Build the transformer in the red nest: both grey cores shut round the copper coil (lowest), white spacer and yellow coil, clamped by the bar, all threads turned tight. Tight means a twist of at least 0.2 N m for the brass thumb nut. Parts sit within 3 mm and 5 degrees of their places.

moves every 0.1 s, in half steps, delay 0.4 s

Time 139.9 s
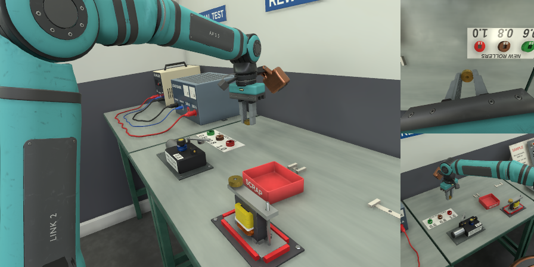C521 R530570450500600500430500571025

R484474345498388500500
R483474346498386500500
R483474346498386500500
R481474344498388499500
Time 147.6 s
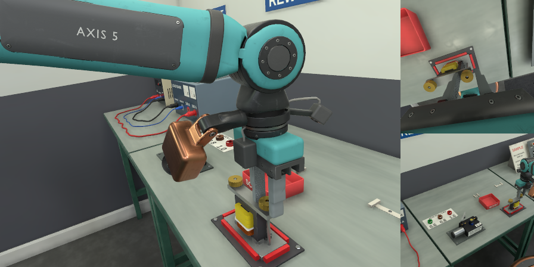C521 R518566338500600500536500407035

R498498499500376500500
R498498499500366500500
R500498500500362500500
R500498500500362500500
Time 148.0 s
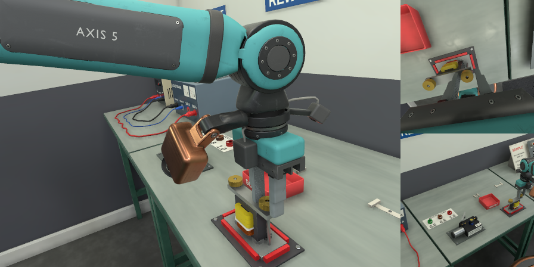C521 R518566338500600500547500412035

R498498501499362498500
R498498498500362498500
R498498498500362498500
R498498500500362500500
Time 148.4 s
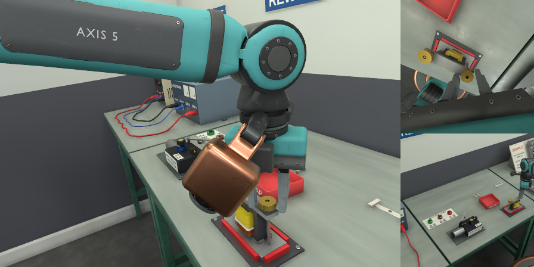C521 R518566338500600501596501471035

R498498499498362499500
R498498499498362499500
R499498499501362499500
R500498500502362499500
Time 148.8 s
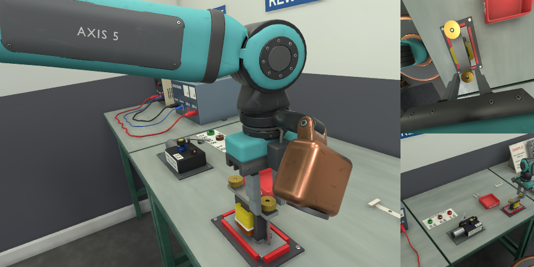C521 R518566338499600500587500549035

R500498500502362499500
R498498500500362500500
R498498498500362500500
R498498499500364500500
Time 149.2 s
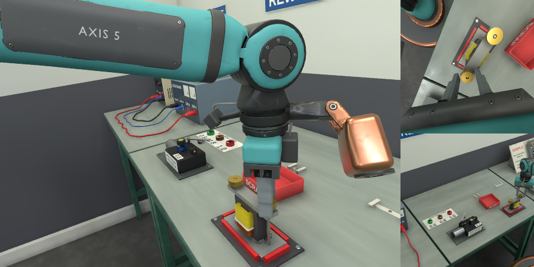C521 R518567338499600500524501597035

R498498499501364498500
R498498499501362498500
R499498498501362502500
R499498498501362502500
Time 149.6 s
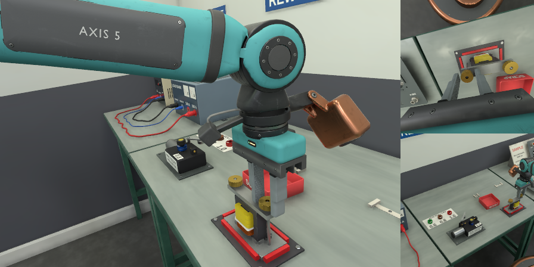C521 R518567338500600499446501584035

R498498499501362502500
R498498498500362500500
R498498500500362500500
R498498499500362500500
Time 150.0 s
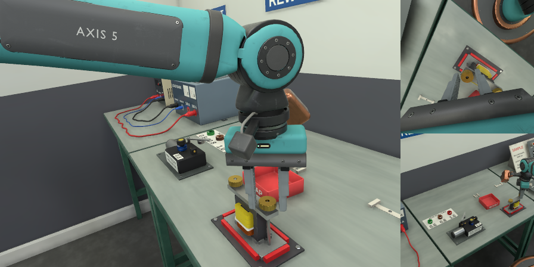C521 R518566338500600499402500519035

R498498499500362500500
R499498499500362500500
R499498498500376500500
R498498501500400500500
